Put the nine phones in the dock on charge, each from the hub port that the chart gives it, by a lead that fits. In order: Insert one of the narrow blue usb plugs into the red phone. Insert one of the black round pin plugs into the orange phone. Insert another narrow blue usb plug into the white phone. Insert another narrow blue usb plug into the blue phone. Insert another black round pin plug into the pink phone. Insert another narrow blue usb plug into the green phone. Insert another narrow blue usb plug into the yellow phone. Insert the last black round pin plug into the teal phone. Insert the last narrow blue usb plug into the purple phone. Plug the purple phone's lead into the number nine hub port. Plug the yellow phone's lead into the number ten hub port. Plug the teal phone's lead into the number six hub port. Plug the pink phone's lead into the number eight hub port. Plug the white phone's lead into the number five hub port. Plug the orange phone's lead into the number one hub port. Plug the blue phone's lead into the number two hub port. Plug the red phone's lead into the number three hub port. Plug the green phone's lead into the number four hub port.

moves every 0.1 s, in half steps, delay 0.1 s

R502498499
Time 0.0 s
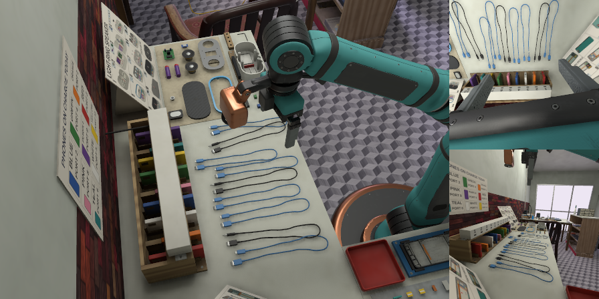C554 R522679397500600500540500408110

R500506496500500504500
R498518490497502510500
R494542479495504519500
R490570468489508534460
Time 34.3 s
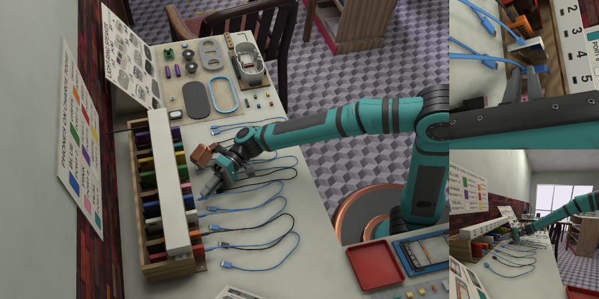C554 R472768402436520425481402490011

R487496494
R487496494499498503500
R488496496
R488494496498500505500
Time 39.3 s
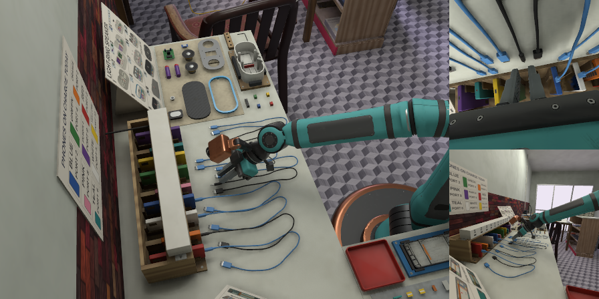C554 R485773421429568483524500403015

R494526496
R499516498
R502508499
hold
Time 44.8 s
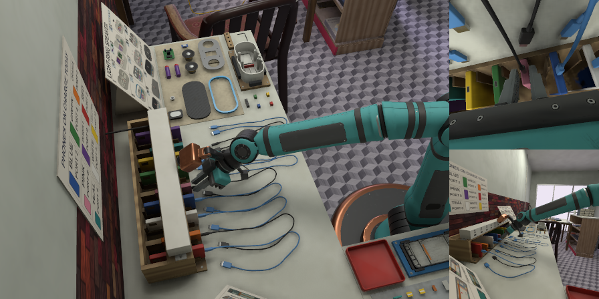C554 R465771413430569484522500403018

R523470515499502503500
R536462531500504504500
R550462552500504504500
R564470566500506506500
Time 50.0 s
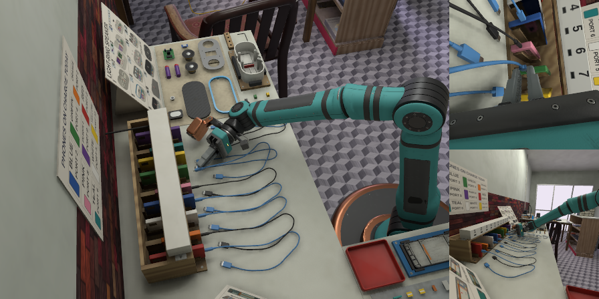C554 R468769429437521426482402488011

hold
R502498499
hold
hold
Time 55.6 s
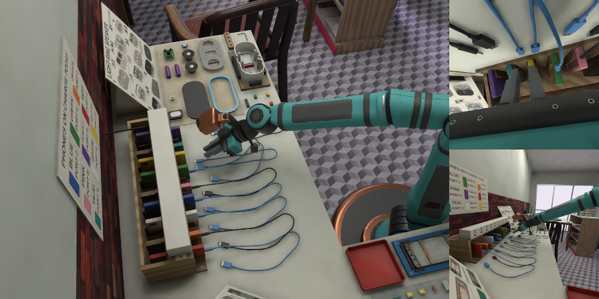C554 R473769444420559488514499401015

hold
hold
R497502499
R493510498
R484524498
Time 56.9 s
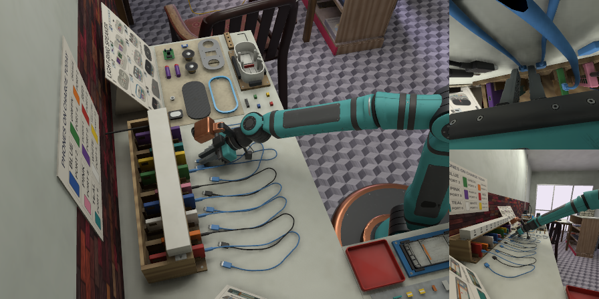C554 R468779444420558488514500401015

hold
R502498499500500500485
hold
hold
hold
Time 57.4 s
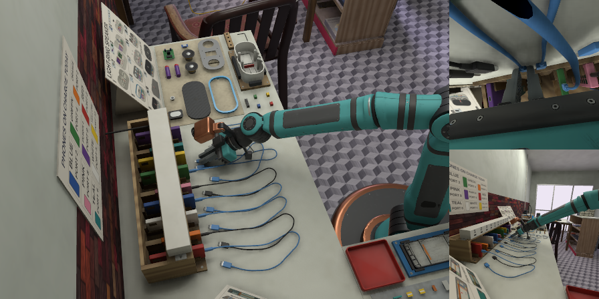C554 R468779444420558488514500401011

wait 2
R504492500
R506486500497500499500
R509476501486500497500
R508468499473498496500
R504462499452496493500
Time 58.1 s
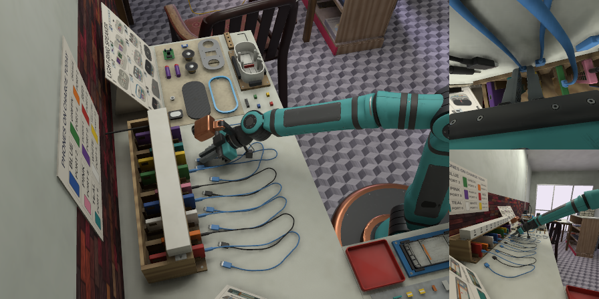C554 R469777444420559486514496401011

R499460498436492488500
R495460498421492485500
R492460497414490484500
R492466497414494482500
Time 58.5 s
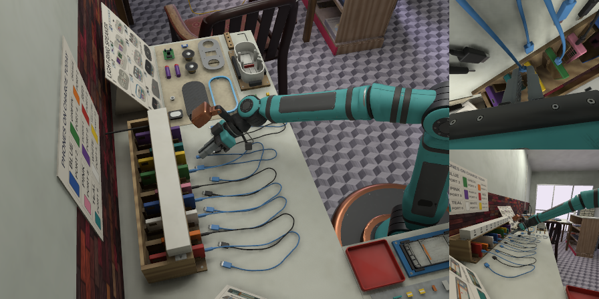C554 R468771444425555463516460410011

R494474496415496479500
R494482496417502474500
R495490493417504468500
R493496494419508462500
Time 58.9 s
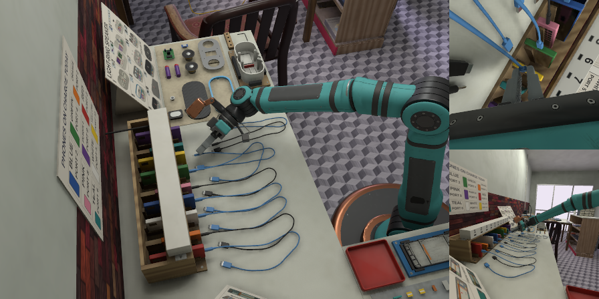C554 R467767443432540439508421439011

R493500494422508464500
R492502495432508468500
R492500495447506473500
R490500495465504481500
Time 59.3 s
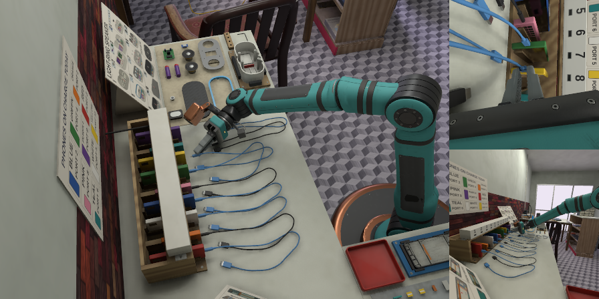C554 R465768442436525428488403478011

R492498497479502489500
hold
R499498498
hold
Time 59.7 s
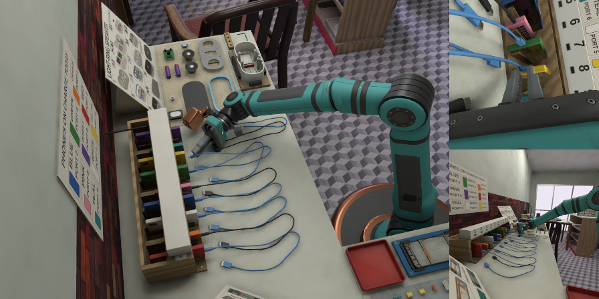C554 R464768442436520425481402490011

hold
hold
R497496499
R495496498
R490496497
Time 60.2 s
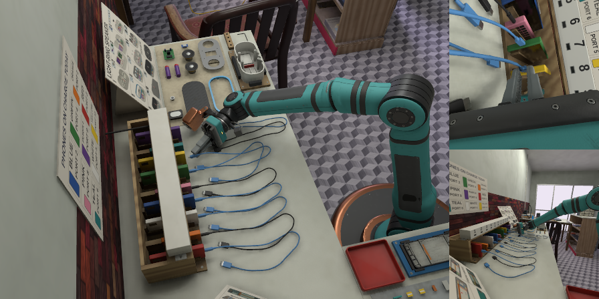C554 R463768442436520425481402490011

R488496496501500502500
R485496495
R487496494
R490494495501500502500
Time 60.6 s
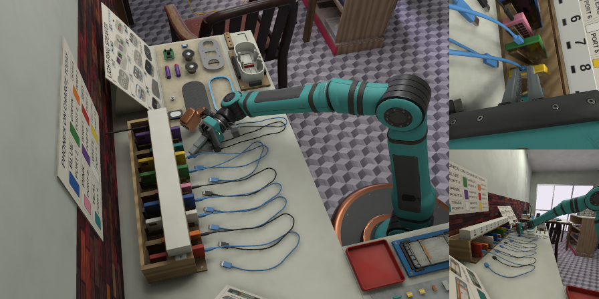C554 R461768441437520425481402490011

R488492496498502505500
R485490495495502508500
R486488497492504512500
R485488495492504514500
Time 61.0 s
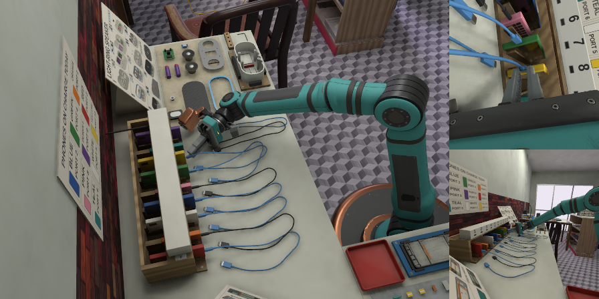C554 R460767441437518425483402491011

R485490495494504511500
hold
R489496494
R490496495499504503500
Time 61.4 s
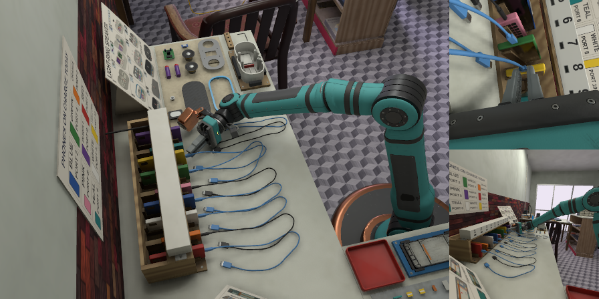C554 R460766441436512424488401494011

hold
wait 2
R491498493
hold
R493498494
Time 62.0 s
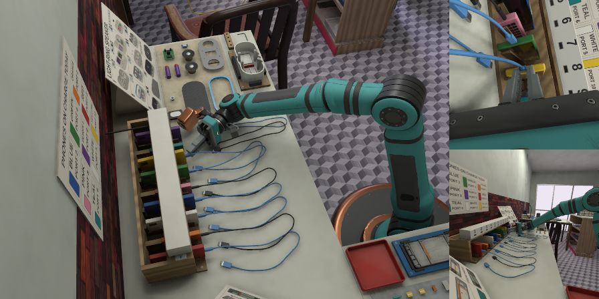C554 R460766441436511424489401495011

R499496498500502500500
R502496499502500499530
hold
hold
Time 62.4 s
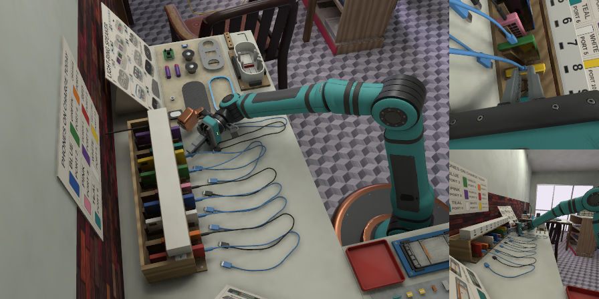C554 R459766441436512424489401494024

hold
R504496500
hold
R503496503
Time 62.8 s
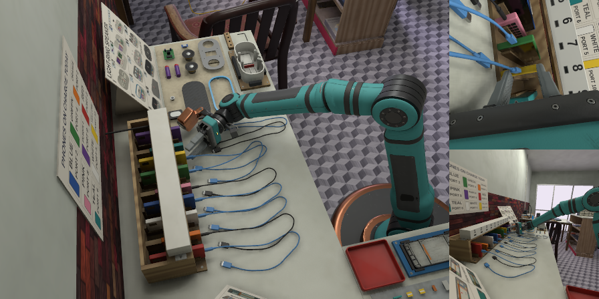C554 R459766441436512424489401494041

R505496509
R509494518506500504500
R517492528516498507500
R526488535535494514500
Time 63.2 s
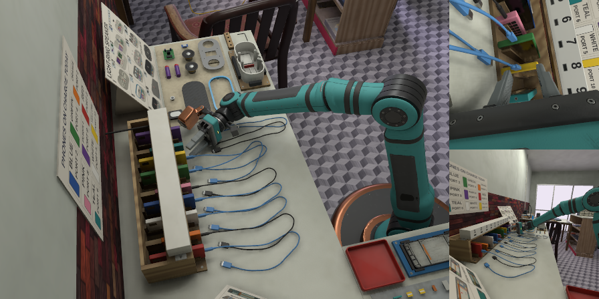C554 R460766443436512424490401492041

R537486540555488522500
R545484540575484527500
R549484539585480532500
R552488536591480531500
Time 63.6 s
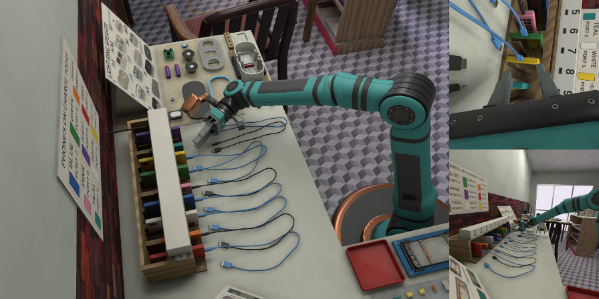C554 R465765449438525426501405467041

R553496538591480531500
R553504538592482529500
R554514539594482528500
R553520538594484526473
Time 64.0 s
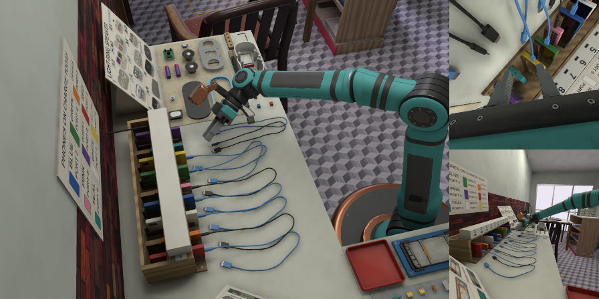C554 R474764456438552441524441423041

R552524536590486523500
R546522530578488519500
R535516523559492514500
R523510515538494509500
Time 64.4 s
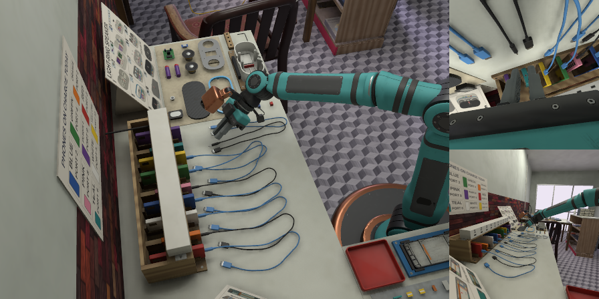C554 R482768461434567465536488408014

hold
hold
hold
hold
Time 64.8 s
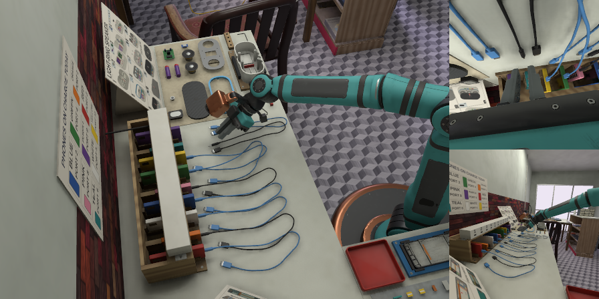C554 R484770463432568472538500408014

R499504496
R493512494
R486524492500502500500
R481532490
R482536492
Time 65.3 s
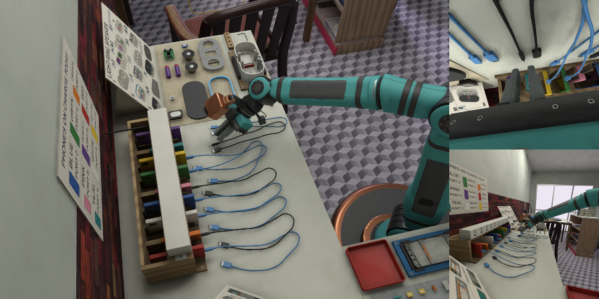C554 R482772462432568472538500407014

R487534494
R494526496
R499516496
R501506497
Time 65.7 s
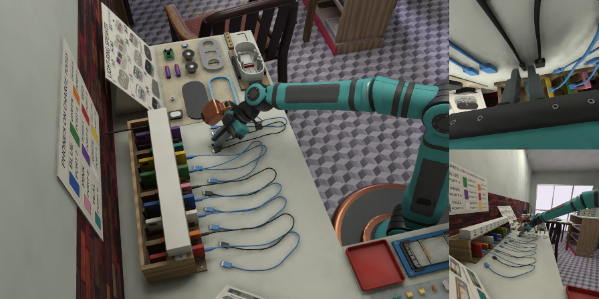C554 R480778461432568473538500407014

hold
hold
R502498499500500500486
hold
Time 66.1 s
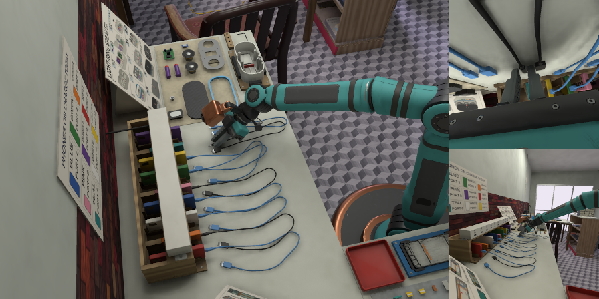C554 R479779461432568473537500407014

hold
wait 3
R501492497
R497484497500502500500
R484474491501506502500
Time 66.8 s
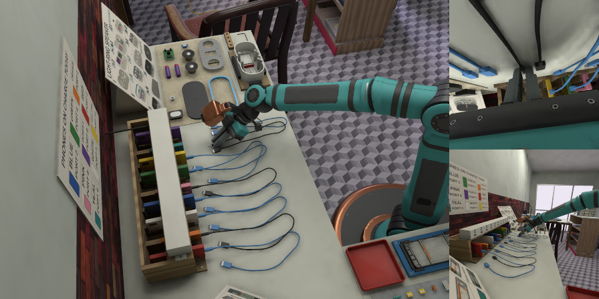C554 R479779461432568473537500407007

R466466485501512502500
R445464474501518502500
R428466470500522500500
R428472470500520500500
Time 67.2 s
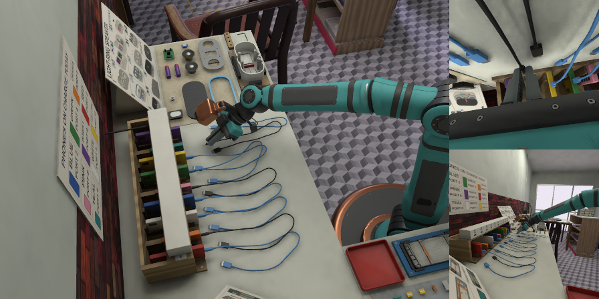C554 R473774458430568478531500405007

R439480474500516500500
R457488482
R474492488
hold
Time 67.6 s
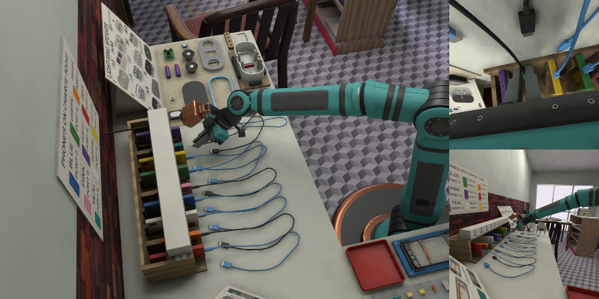C554 R463772454429569484523500403007

hold
hold
R502498499
hold
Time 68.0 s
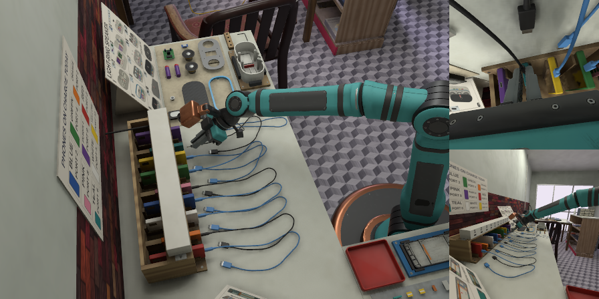C554 R462771454429569484523500403007

hold
R499498498
R495498498
R490498497
R486498497
R483496496
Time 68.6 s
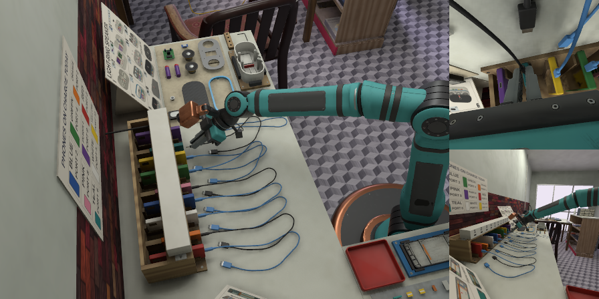C554 R461772454429569484523500403007

R481496495
R481496495
R481496495
R483496494
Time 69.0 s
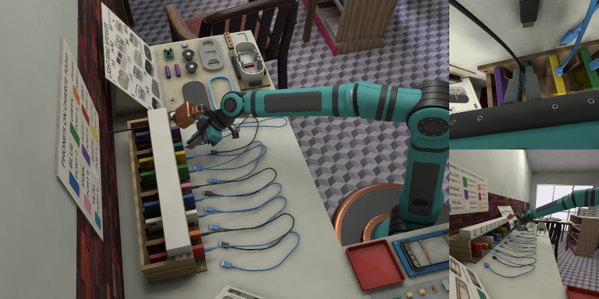C554 R458772453429569484523500403007

R485496495
hold
hold
hold
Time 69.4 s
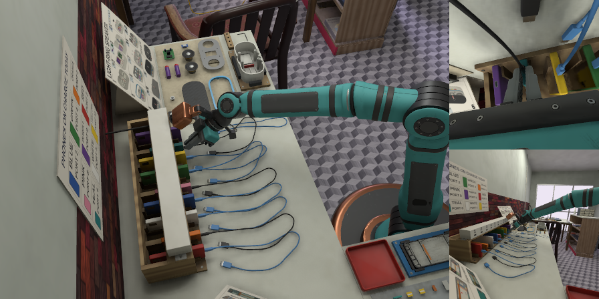C554 R456772453430569484523500403007

R499496498
R502498499501500502510
hold
hold
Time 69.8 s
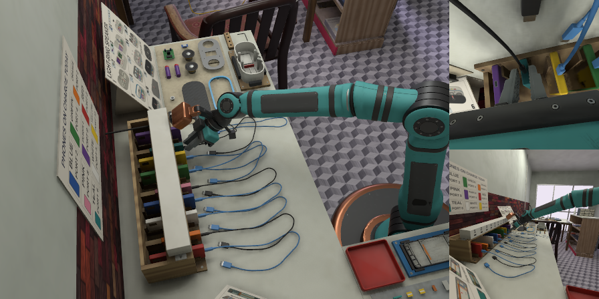C554 R456772453430569484523500403017

R504496500500500500500
R504494500
R507488502
R515480505
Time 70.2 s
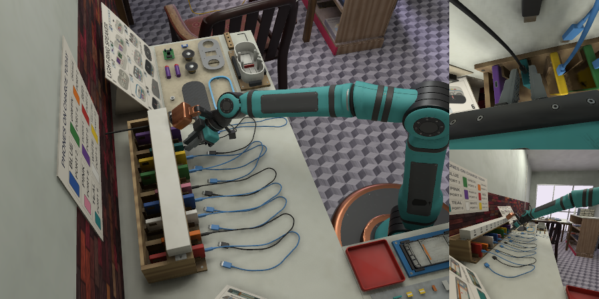C554 R456772453430569484523500403017

R528468522499502503500
R544458541500504504500
R560462567498506505500
R573474585498508507497
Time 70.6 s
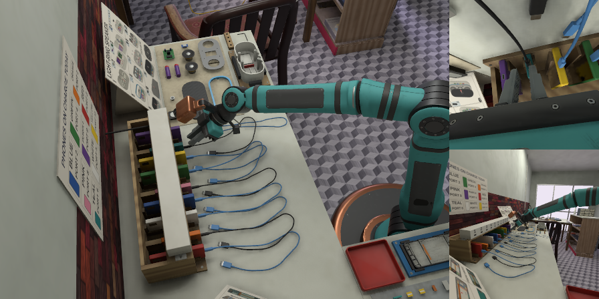C554 R460767457428568484521500402017

R582494591497508510500
R586508589499508513500
R584518579499506513500
R577520571499506513500
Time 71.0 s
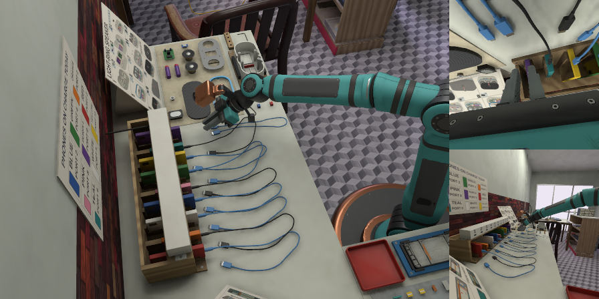C554 R473766472424563486517500402014

R562516555500504511500
R545512540500504506500
R528508522
R512502510501502502500
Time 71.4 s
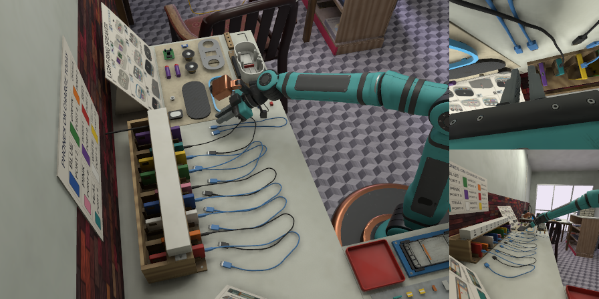C554 R483769481420559488515500401014

hold
hold
R504496499
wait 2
R502508499500500500503
